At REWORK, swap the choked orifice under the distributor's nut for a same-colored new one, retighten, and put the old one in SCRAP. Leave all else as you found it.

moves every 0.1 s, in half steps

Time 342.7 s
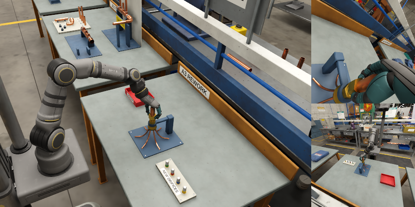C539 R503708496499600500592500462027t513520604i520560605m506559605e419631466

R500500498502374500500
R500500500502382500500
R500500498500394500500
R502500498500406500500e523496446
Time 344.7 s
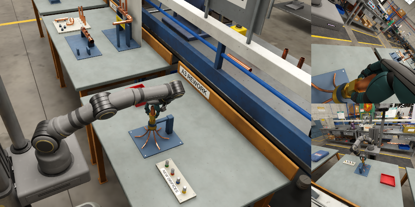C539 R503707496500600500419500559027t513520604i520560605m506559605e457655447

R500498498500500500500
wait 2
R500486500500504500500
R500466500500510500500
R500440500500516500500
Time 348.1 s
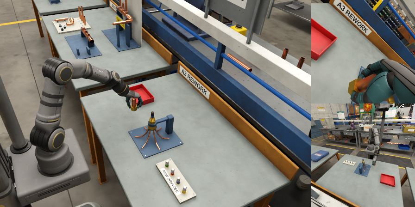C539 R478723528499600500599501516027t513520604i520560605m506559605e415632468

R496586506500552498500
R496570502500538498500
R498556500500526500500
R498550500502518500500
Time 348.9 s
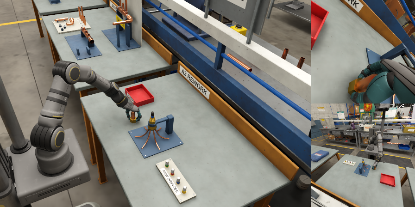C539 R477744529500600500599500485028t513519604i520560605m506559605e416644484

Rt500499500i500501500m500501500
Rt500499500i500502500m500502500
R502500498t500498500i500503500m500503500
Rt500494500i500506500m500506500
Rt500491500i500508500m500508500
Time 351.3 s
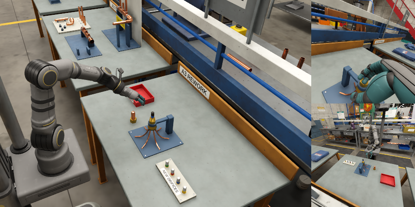C539 R488697507540583539575494434028t513520604i520560605m506560605e407624449

R544498403532534481500i500501500
R536506425522524488500
R527508445516518492500
R517506468
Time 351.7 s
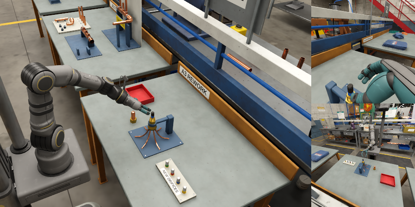C539 R495696492554572543562500422030t513518604i520561605m506561605e407623443

hold
R504500496500502498500
hold
hold
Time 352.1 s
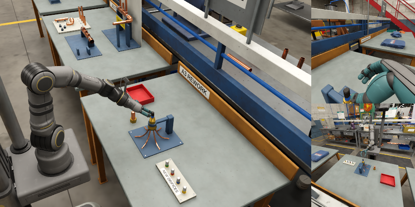C539 R496697490556571543561500420030t513518604i520561605m506561605e407623442

hold
hold
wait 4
Re492500504
hold
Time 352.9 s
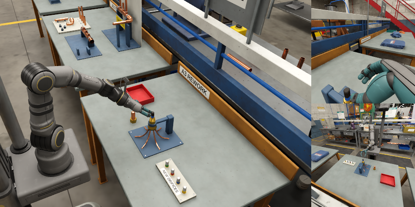C539 R496697491556571543561500420031t513518604i520561605m506561605e407623443

hold
hold
hold
Re492500506
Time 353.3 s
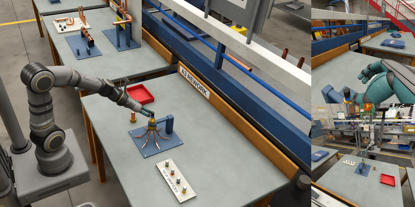C539 R496697491556571543560500420031t513518604i520561605m506561605e406623443

hold
hold
hold
Re492500506
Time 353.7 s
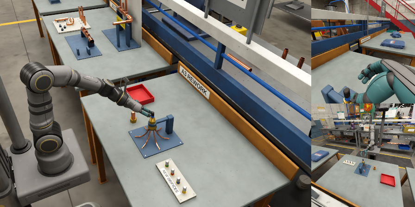C539 R496697491557571543560500420031t513518604i520561605m506561605e405623444

hold
Re488500512
hold
Re484500516
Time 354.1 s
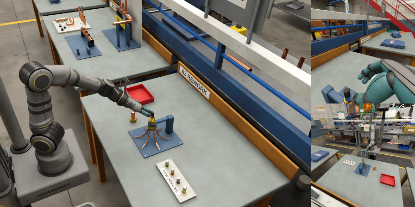C539 R496696490557571543560500420031t513518604i520561605m506561605e404623445

Re478502520
Re469504531
Re459508543
Re449514555
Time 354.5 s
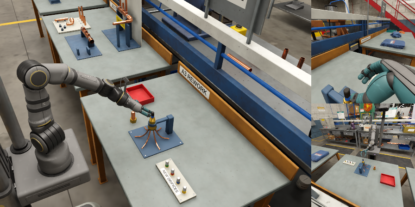C539 R496697491557571543560500420031t513518604i520561605m506561605e399624450

R504504502e455518559
R512512508e479516554
R520522514e497518558
R528532519e505524568
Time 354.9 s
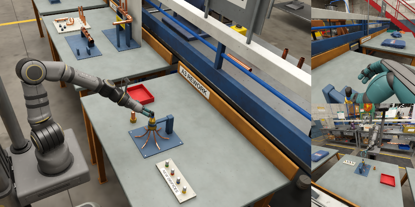C539 R498698492557571543560500420031t513518604i520561605m506561605e394627460

R528536519e505530572
R526532519e507530562
R518524514e505522544
R512514508
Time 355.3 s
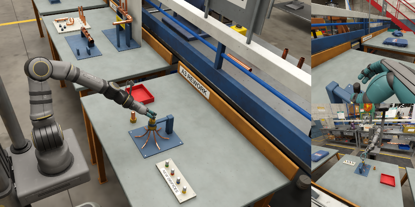C539 R501704495557571542560500420031t513518604i520561605m506561605e395632472

hold
hold
R500498498t500504500i500496500m500496500
hold
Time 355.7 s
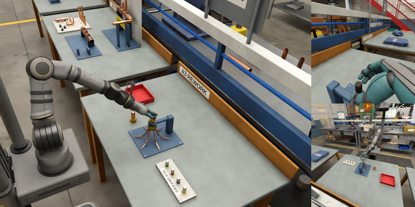C539 R502705496556571543560500420029t513518604i520560605m506560605e396633473

Rt500504500i500496500m500496500
Rt500504500i500495500m500496500
Rm500496500
Rt500503500i500495500m500496500
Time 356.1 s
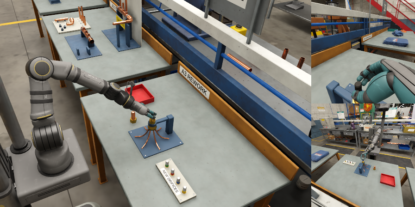C539 R502705495556571543560500420019t513523604i520554605m506555605e395633473

Rt500503500i500495500m500496500
Rt500503500i500495500m500496500
Rt500504500i500495500m500496500
Rt499499500i500499500m500496500
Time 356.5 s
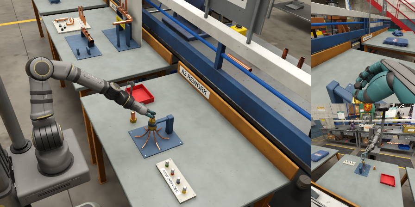C539 R502705495556571543560500420012t513526605i520550606m506551605e395633473

Rt499500500i500499500m499500500
Rt500506498i499496498m499499499
R502500500t501514496i498494498m499496498
Rt502517494i498492497m500493497
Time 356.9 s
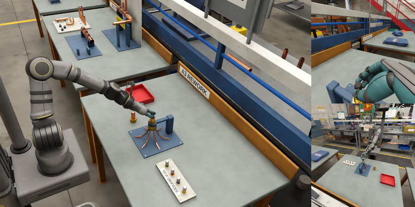C539 R502705495556571543560500420010t513527604i520549605m505550605e395633473

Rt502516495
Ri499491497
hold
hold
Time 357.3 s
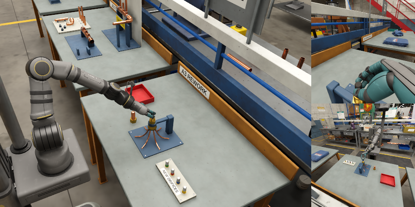C539 R502705495556571543560500420009t513528604i521549605m505550605e396633473

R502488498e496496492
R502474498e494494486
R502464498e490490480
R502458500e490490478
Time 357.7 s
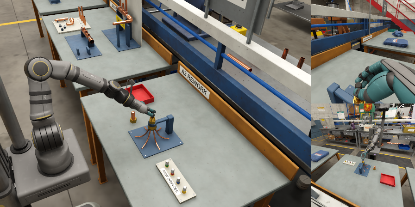C539 R502701495556571543561500420008t512528604i521548605m506550605e395632471

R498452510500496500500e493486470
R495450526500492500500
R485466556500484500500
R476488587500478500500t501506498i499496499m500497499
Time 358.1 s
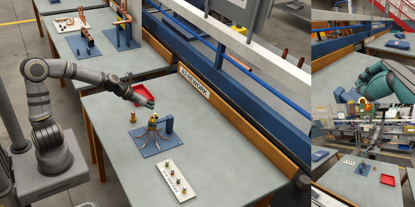C539 R501693499555571545564500423000t513537601i520543604m505544603e394629466

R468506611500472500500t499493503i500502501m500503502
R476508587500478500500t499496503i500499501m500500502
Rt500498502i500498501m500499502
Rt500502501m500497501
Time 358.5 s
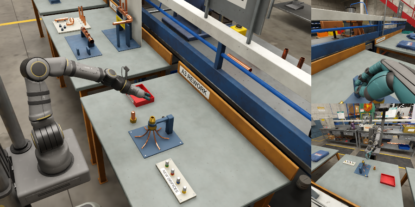C539 R496694515548571551573499432000t512533604i520544605m505545605e393631469

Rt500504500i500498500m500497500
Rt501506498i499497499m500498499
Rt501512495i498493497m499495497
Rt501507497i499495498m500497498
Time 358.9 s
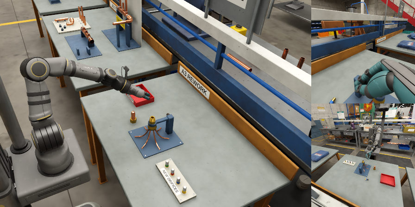C539 R496694515548571552573500432000t512536604i520542605m505543605e393631469

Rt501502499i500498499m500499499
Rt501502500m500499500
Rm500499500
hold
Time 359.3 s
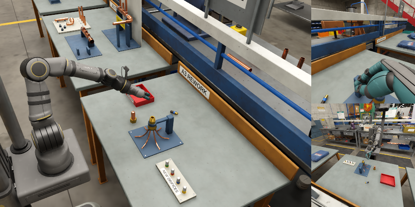C539 R496694515548571552573500432000t513535604i520542605m505543605e393631469

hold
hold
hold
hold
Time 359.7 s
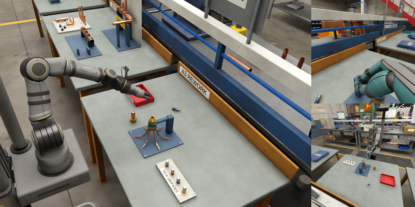C539 R496694515548571552573500432000t513536604i520542605m505543605e393631469

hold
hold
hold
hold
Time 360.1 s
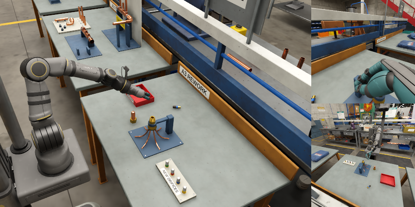C539 R496694515548571552573500432000t513536604i520542605m505543605e393631469

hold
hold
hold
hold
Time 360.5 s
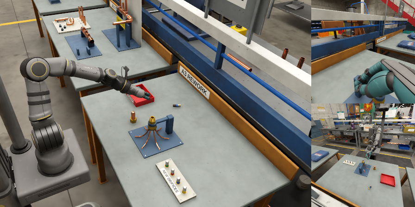C539 R496694515548571552573500432000t513536604i520542605m505543605e393631469

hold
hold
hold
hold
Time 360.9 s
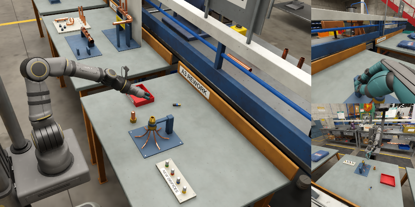C539 R496694515548571552573500432000t513536604i520542605m505543605e393631469

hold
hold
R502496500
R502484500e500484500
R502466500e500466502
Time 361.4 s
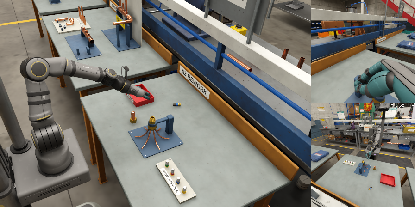C539 R496694515548571552573500432000t513536604i520542605m505543605e393630468

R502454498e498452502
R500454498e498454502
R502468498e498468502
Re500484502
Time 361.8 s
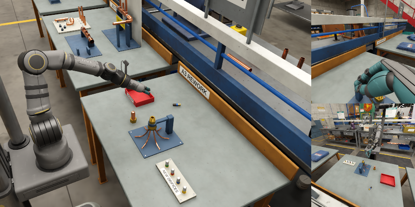C539 R496687515548571552573500432000t513536604i520542605m505543605e393623469

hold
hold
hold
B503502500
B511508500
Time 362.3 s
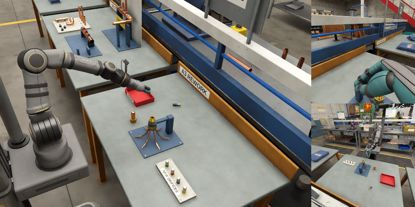C539 R496685515548571552573500432000t513536604i520542605m505543605e393622469

B523518499
B535527498
B544533498
B549537498
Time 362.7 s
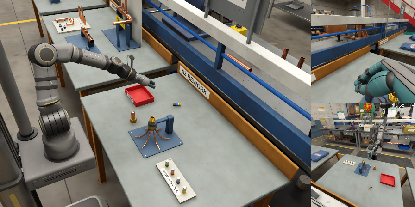C539 R503685529548571552573500432000t513536604i520542605m505543605e400622483

B549537498
B546535498
B540530499
R500498496 B530523499
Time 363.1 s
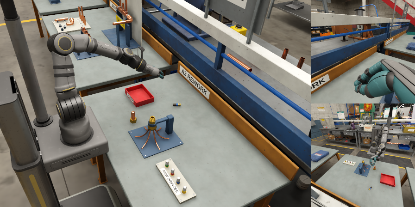C539 R514686550549571551573499431000t513536604i520542605m505543605e410622505

B517513499
hold
hold
hold
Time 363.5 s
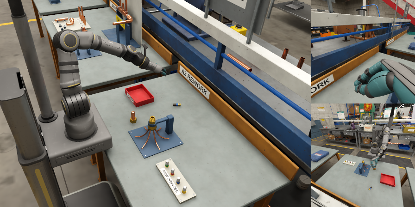C539 R516685554549571551573500431000t513536604i520542605m505543605e413622509

hold
hold
hold
hold
R506500500494488498500t500502499i499499500m500500499
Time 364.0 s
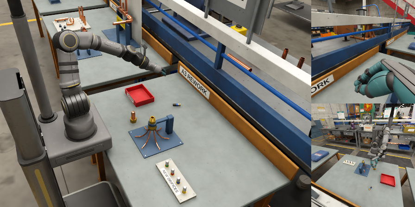C539 R516686555549571551573500431000t513536604i520542605m505543605e412622509

R510500502488474494500t500494500i500506501m500507500
R516500504482458490500t500485501i501515501m500515501
R520500508478444488500t500482500i501517500m500517500
R526502507472432485500i500514499m500512500
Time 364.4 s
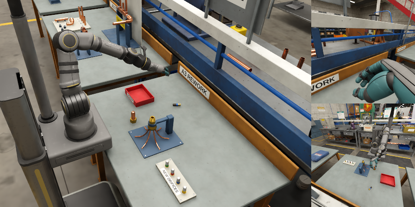C539 R518686556541574554585490449018t513524605i521554606m505556605e413622510

R530504509468422483500m500506500
R530510511464418481500t500497500
R530514513462414481500e541534555
R530522513462412481500e561536553
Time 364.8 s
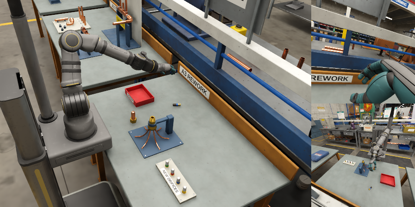C539 R522687558523582552597474497032t512517604i520561605m505561605e416626517

R532528513462412483500e579536544
R530538513464412483500e591540538
R530546515464412481500
R530560515464412481500
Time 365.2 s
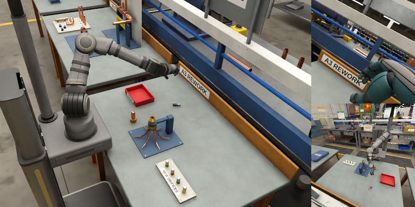C539 R527694560508591540580470552032t512517604i520561605m505561605e431633524

R528574517464412481500
R528590517462412483500
R526600517464414483500
R524604515464416483500
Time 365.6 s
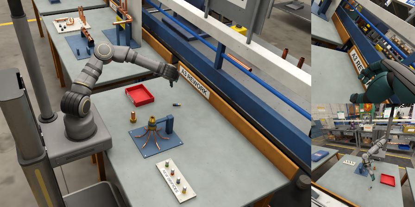C539 R532709563502598520538481591032t512517604i520561605m505561605e448647528

R522602514468422483500
R518594512472432485500
R514586510478448488500
R508570506486468492500
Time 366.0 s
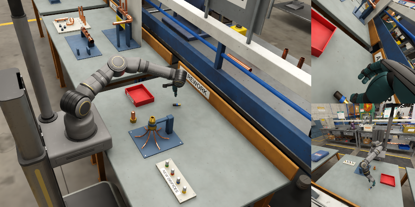C539 R535726564506600503495497600032t512517604i520561605m505561605e461662528

R506554504494484496500
R502530500
hold
hold
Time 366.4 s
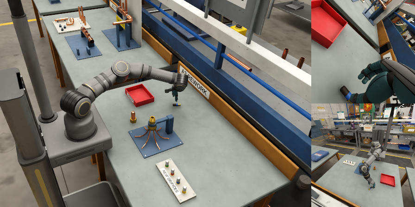C539 R536733564508600501488500599032t512517604i520561605m505561605e463668527

R500498500
hold
R500502500
R502516500500502498500
R502532500
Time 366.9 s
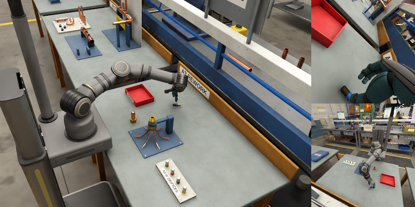C539 R536735565508600501489500599032t512517604i520561605m505561605e463668527

R502540500500502496500
R500540498e502510500
R500534498
R502532498
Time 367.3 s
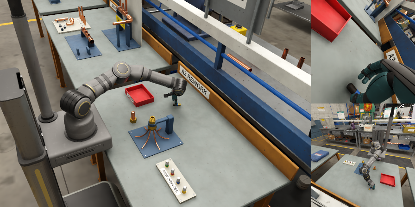C539 R536741565510600501489500599032t512517604i520561605m505561605e464670528

R502528498
R502526500
R500516500
hold
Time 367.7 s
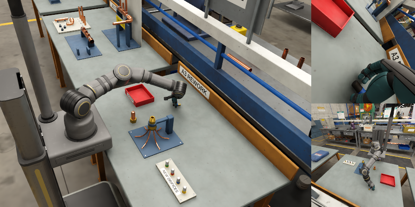C539 R536746565510600501489500599032t512517604i520561605m505561605e465673527

R500502498502502500500
Rt500504500i500498500m500497500
Rt500506500i500496500m500495500
R500498500t500506500m500495500
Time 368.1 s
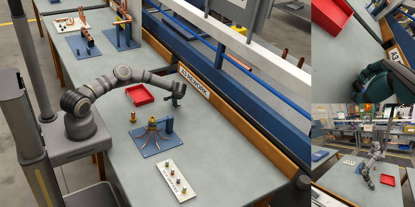C539 R536746565510600501490499599025t513521605i520559605m505558605e465673527

Rt500505500i500496500m500495500
Rt500504500i500496500m500495500
Rt500504500i500496500m500495500
Rt500504500i500496500m500495500
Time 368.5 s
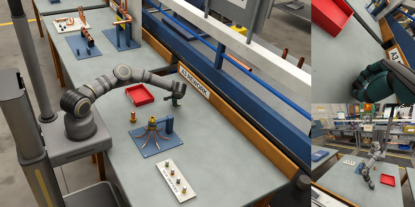C539 R536746565510600501490500599015t513526605i520554605m505552605e465673527

Rt500504500i500496500m500495500
Rt500499500i500496500m500499500
Rt500501499i500499500m500498499
Rt501508498i499498499m500496498
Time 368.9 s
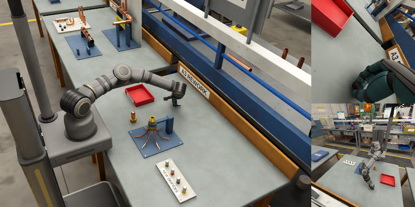C539 R536746565510600501490500599013t513525605i520552605m506551606e465673527

Rt501515495i499496498m499493497
Rt502519494i499494498m499492496
Rt501517494
Ri499493498m500491496
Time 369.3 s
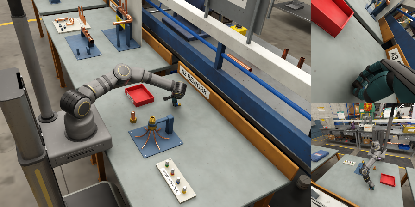C539 R536746565510600501490500599010t513528604i520552605m505550605e465673527

hold
hold
R500478498
R500456498
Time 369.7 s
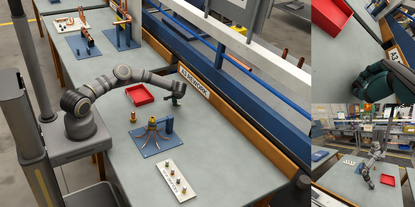C539 R536744565510600501490500599010t513528604i520551605m506550605e464672528

R500426500
R496410502
R472402509500498500500
R440406519500496500500
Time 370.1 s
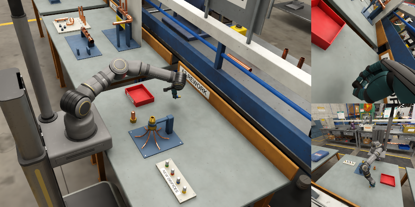C539 R534729566510600502489499599010t513528604i520551605m506550605e461665529

R403430532500494500500e411426532
R379458541498492500500e395430532
R365482545498492500500
R361494547498492500500
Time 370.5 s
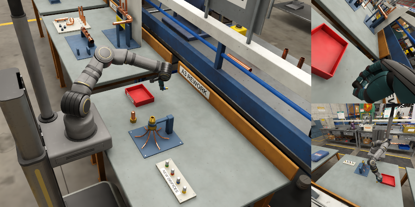C539 R513722573511599502485500599010t513528604i520551605m506550605e444653534

R365504545500490502500
R373510543500488502500
R391514536500488502500
R407516530500490502500
